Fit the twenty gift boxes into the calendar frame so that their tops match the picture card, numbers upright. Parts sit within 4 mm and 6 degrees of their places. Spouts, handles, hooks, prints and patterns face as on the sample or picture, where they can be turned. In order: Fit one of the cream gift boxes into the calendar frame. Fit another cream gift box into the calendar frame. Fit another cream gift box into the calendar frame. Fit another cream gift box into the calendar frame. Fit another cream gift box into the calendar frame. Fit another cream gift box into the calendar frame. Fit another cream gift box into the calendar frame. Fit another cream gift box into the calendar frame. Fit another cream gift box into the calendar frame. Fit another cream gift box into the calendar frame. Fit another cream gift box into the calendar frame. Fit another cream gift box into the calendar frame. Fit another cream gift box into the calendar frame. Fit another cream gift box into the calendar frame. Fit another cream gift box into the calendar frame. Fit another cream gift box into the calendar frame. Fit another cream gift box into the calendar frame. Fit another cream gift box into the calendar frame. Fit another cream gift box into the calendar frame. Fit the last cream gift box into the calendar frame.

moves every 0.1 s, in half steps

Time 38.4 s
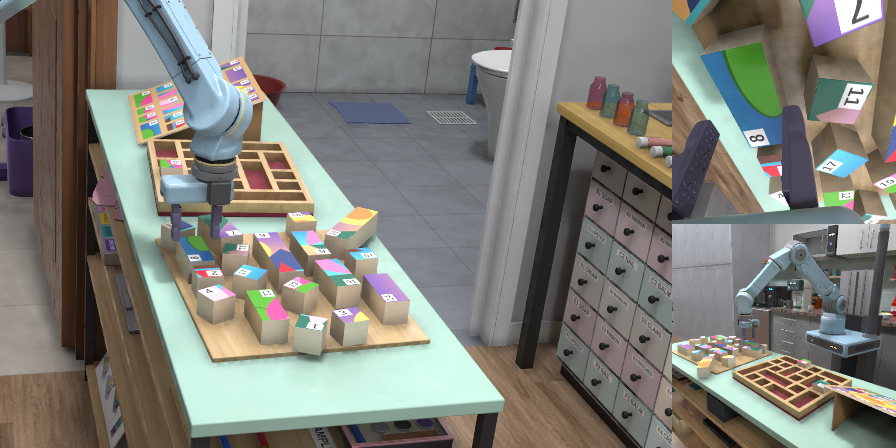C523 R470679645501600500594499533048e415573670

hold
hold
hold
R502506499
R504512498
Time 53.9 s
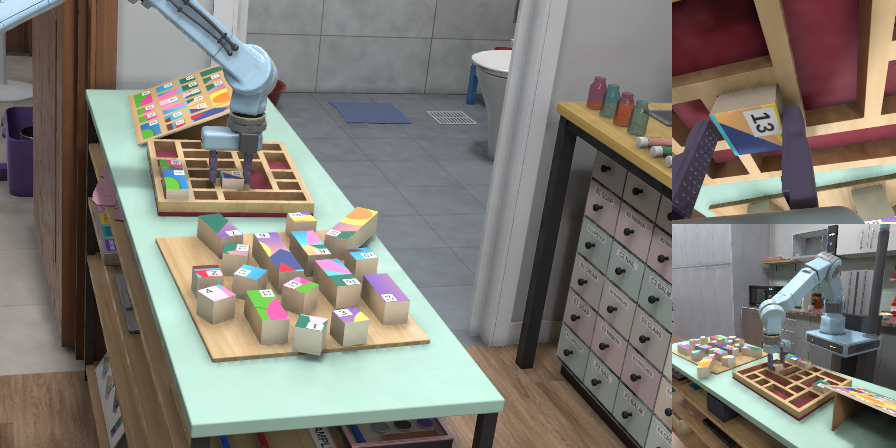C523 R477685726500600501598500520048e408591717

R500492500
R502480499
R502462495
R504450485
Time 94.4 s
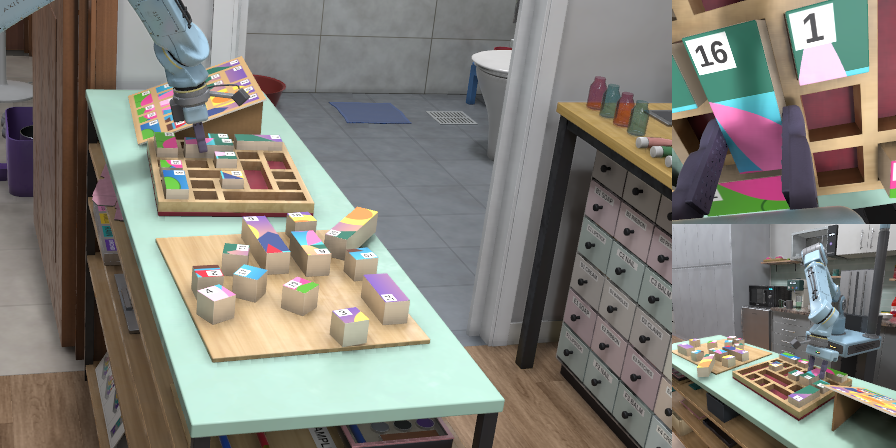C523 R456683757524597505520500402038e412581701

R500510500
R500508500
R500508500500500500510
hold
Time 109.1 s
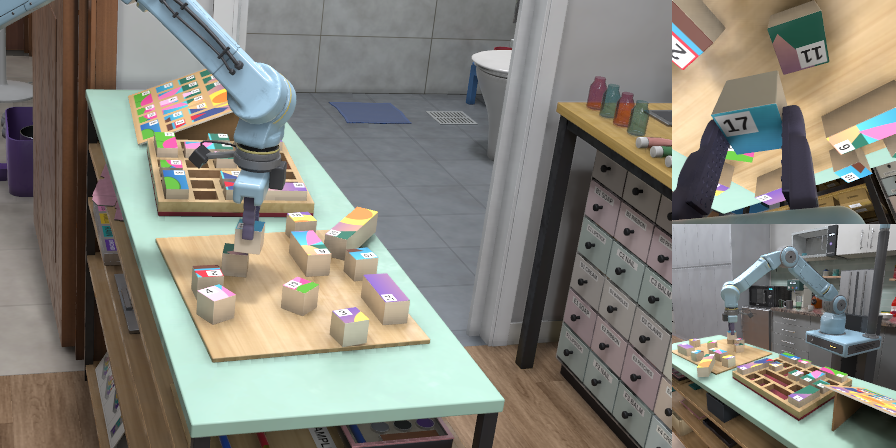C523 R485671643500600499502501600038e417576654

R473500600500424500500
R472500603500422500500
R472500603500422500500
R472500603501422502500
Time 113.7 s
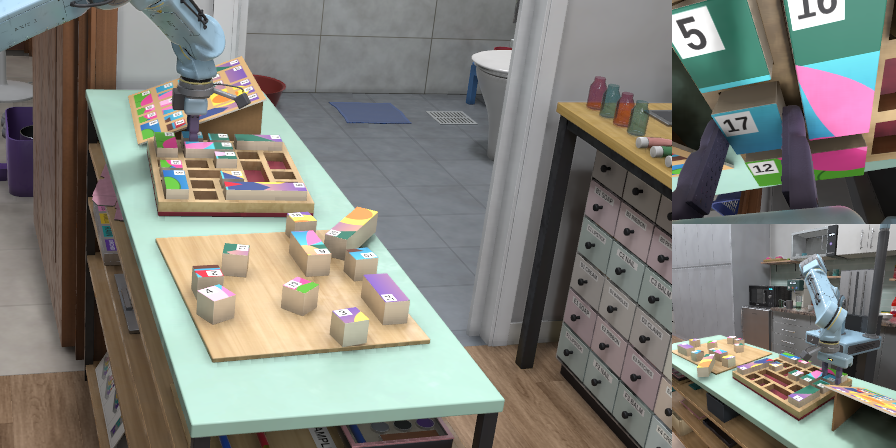C523 R449684769500600500521500402038e417593706

hold
R500502500
hold
hold
hold
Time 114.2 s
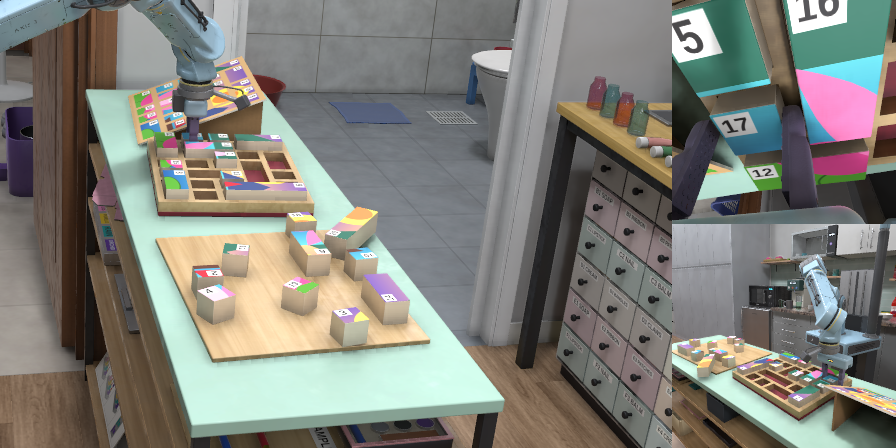C523 R449685769500600500521500402048e417593706

R500492500
R500480500
R502462495
R507450488501504497500
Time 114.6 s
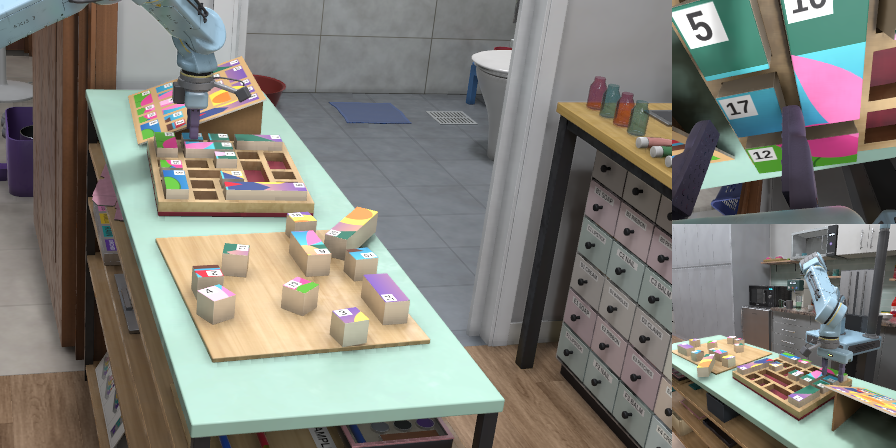C523 R450679768501600500520500402048e416591705

R519452466502510495500
R531468445502514495500
R546484422501518493500
R555494407500524491500
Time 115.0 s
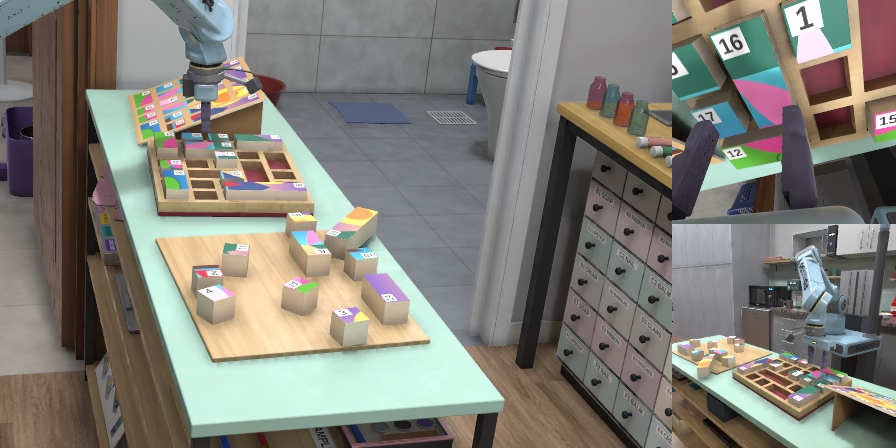C523 R458673755506600501509501400048e415583696

R557500397499526489500
R557500392500526487500
R557500392498524487500
R557498392499524489500
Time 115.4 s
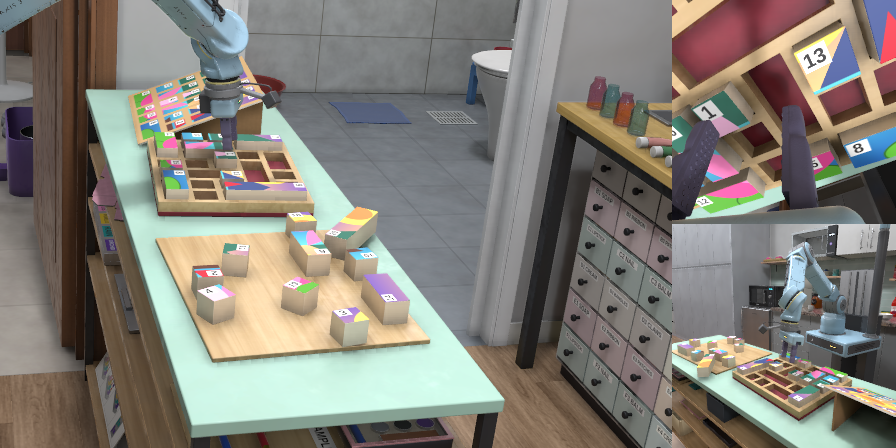C523 R470673732515599499489500401048e416578684

R557500388499526489500
R554498387497526488500
R553500385497526488500
R552502388497524488500
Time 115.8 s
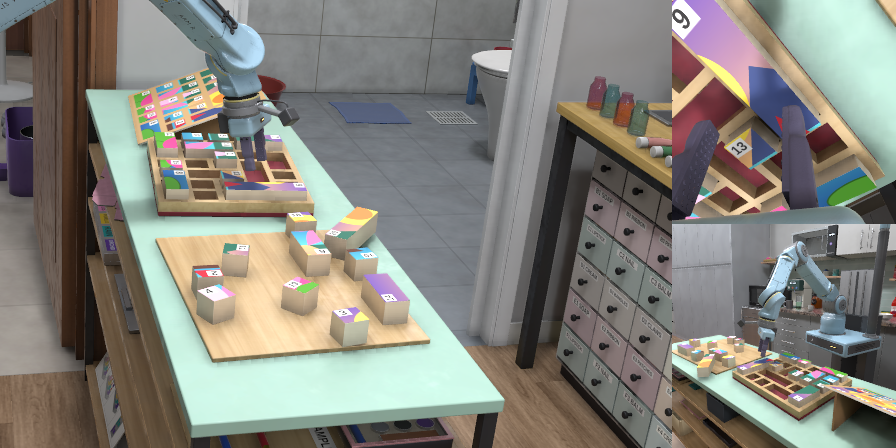C523 R483673707522597494470501405048e417576673

R552500383495524489500
R550498382495524489500
R549500381495524489500
R547500377495526489500
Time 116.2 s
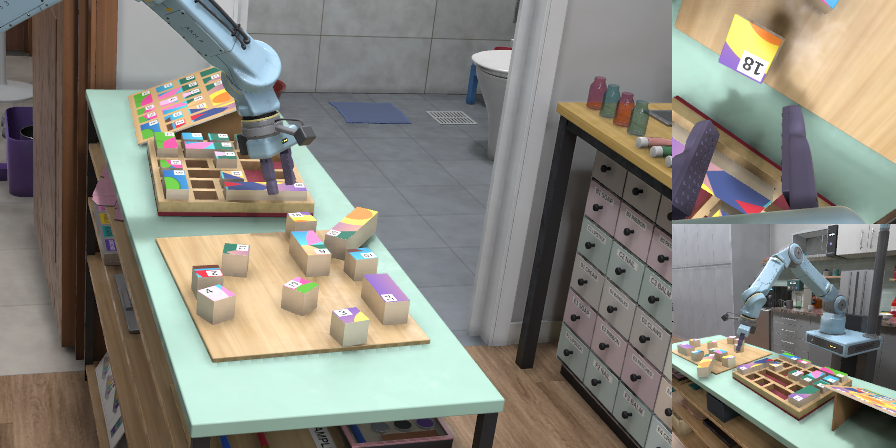C523 R494673681528595485453501412048e418576664

R545500378495526489500
R544498376493524490500
R543498374491524491500e511524455
R540500376493524490500e512526456
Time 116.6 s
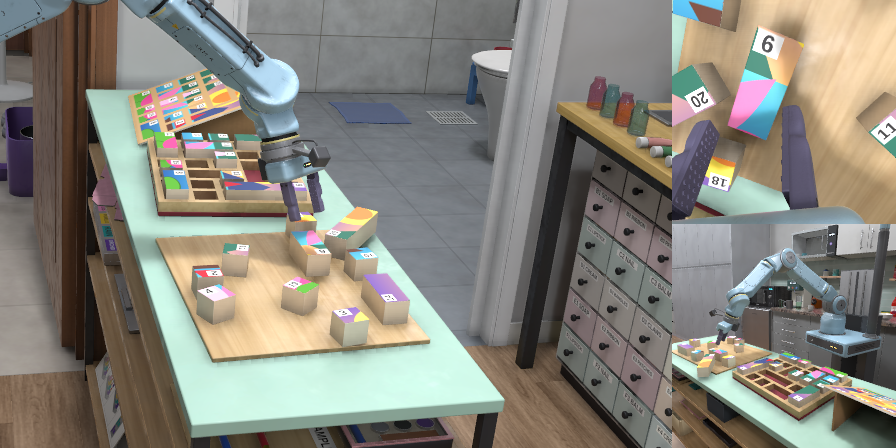C523 R504673653531592475437500423048e420580655

R537500375493526490500e515528462
R535498376491526491500
R535500372490524494500
R533500371490524494500
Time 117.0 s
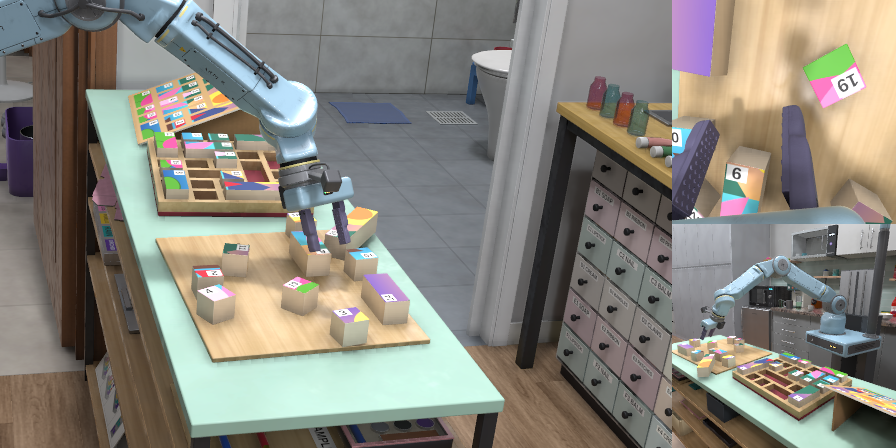C523 R512673625531588464423500436048e424588646

R530498374491524491500
R527498378489524492500
R523504391491522495500
R518512413494516496500
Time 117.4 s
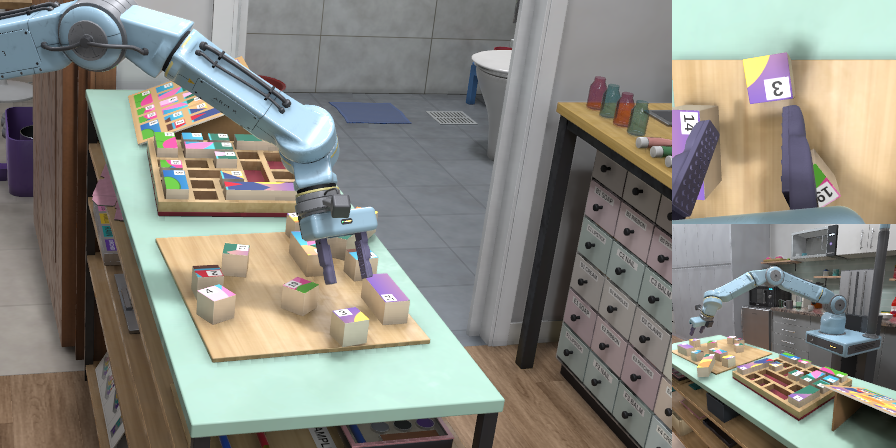C523 R517673601527584453413500450048e428600638

R511520446496510495500
R506526475496506497500
R503522492
R501512497
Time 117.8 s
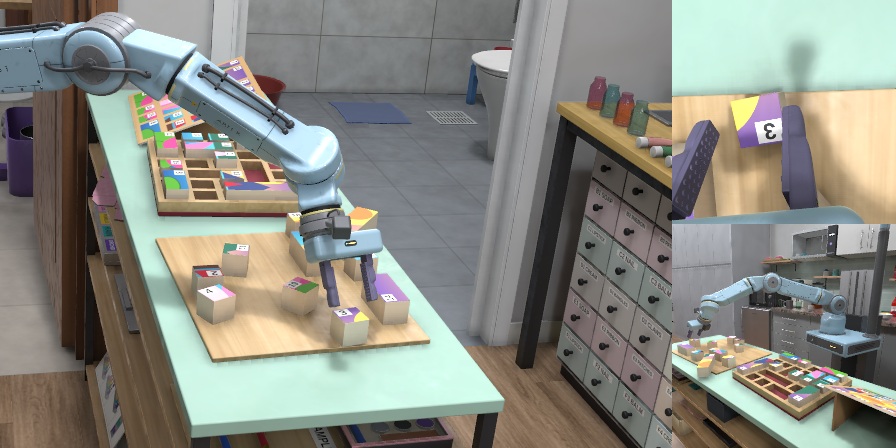C523 R519678595527583451411501454048e430608636

R500504500
hold
hold
hold
R501506502500498500500
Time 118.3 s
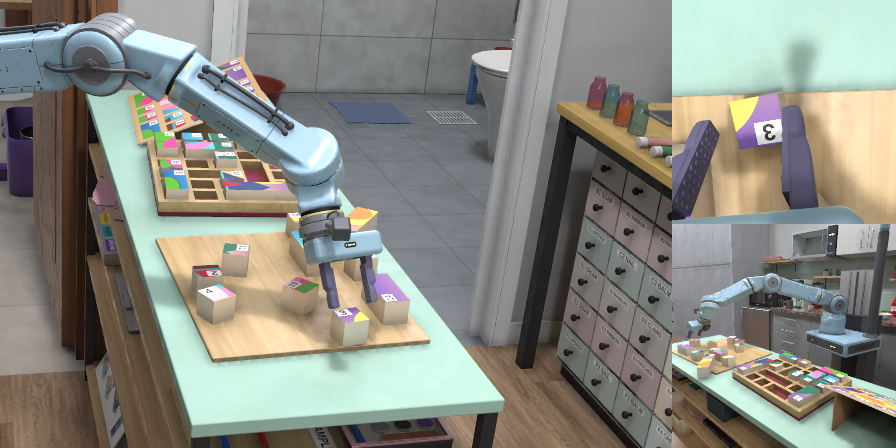C523 R519678595527583451412501453048e430608636

R503514501500496500500
R502524499
R500528500
R501526502
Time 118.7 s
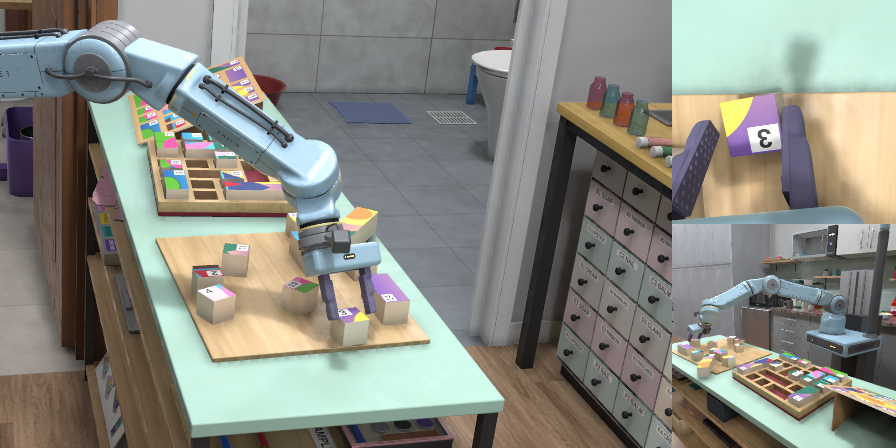C523 R519683595527583451412501452048e430611635

R504518503498500501492
R504512500
R503506501500500500486
hold
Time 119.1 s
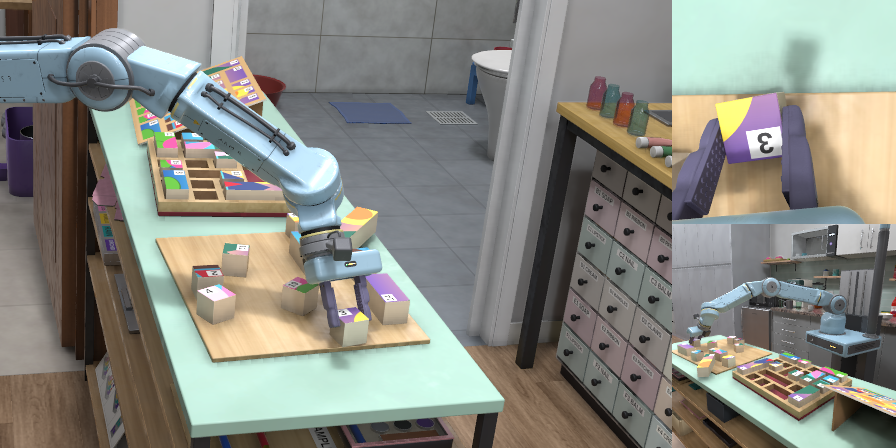C523 R519686595527583451412500452039e431614636

R501500502
hold
R500500500500500500494
R500498500
R500496500
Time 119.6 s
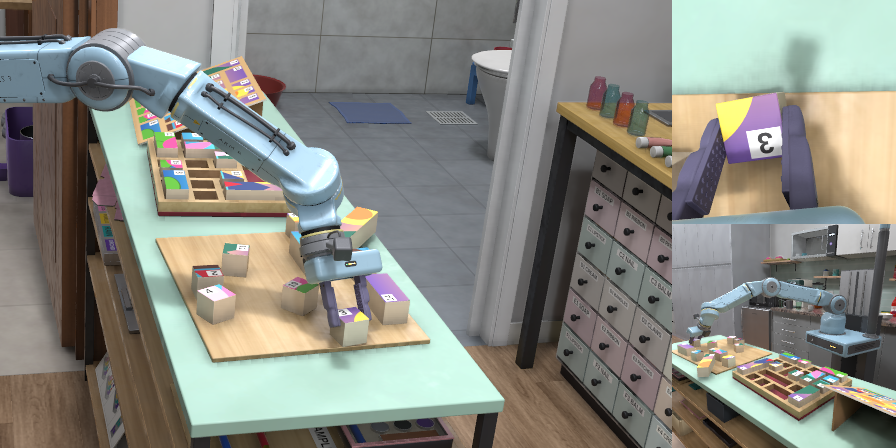C523 R519686596527583451412500452038e431614636

R500490500
R500480500
R500458500
R499440503
